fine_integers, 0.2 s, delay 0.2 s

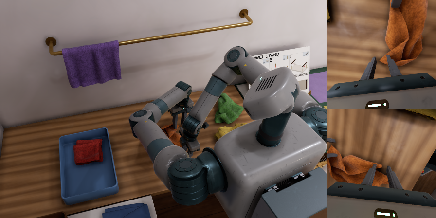R 454 16 824, 10 0 -100, -99 4 -10, 40. L 643 -36 822, -1 6 -100, -8 100 6, 39. Base. Camera -296 489 2099, 62 -29 -73, -42 -91 0
45378,1565,82388,-21309,22089,-1039,3959,64327,-3638,82207,1227,-31311,-878,3945,0,0,0

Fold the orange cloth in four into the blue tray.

45325,1605,81545,-21307,22082,-1042,3959,64373,-3562,81436,1230,-31321,-873,3945,2,2,-1
